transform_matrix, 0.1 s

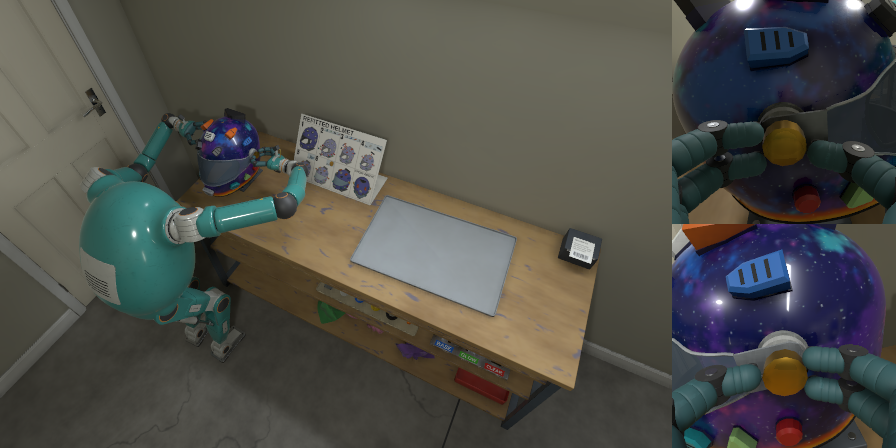R 557 -134 997, 3 100 -2, 98 -4 -18, 27, tips 0 -24 130, 12 20 130, -12 21 131. L 556 148 994, -3 -100 -2, -98 4 -18, 28, tips 0 25 130, 12 -21 131, -12 -19 131. Base. Camera -425 -1150 2211, 52 33 -79, 49 -87 -5
right matrix: 0.182 0.983 0.032 0.557 0.014 -0.035 0.999 -0.134 0.983 -0.182 -0.020 0.997; gripper: 0.027; thumb: 0.000 -0.024 0.130; index: 0.012 0.020 0.130; middle: -0.012 0.021 0.131
left matrix: -0.177 -0.984 -0.034 0.556 -0.016 0.037 -0.999 0.148 0.984 -0.176 -0.022 0.994; gripper: 0.028; thumb: 0.000 0.025 0.130; index: 0.012 -0.021 0.131; middle: -0.012 -0.019 0.131
base: 0.000 0.000 0.000

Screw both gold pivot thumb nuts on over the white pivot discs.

right matrix: -0.153 0.988 0.036 0.557 0.006 -0.035 0.999 -0.137 0.988 0.153 -0.001 0.996; gripper: 0.038; thumb: 0.000 -0.028 0.130; index: 0.012 0.026 0.130; middle: -0.012 0.027 0.131
left matrix: 0.169 -0.985 -0.039 0.556 -0.016 0.037 -0.999 0.149 0.986 0.169 -0.009 0.994; gripper: 0.038; thumb: 0.000 0.028 0.130; index: 0.012 -0.027 0.131; middle: -0.012 -0.027 0.131
